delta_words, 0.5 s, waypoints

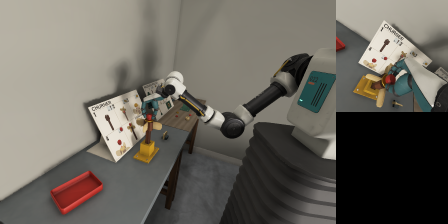R -58 329 716, 0 100 0, -90 0 44, 24, tips 16 27 124, 24 66 125, 6 66 125, -9 41 57, -21 41 52. Base. Camera 563, 4 38 92, 99 -11 0

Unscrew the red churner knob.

R right 0 ccw 61 close 15t500519494i499490497m500491496r500500500l500501499 B500500500
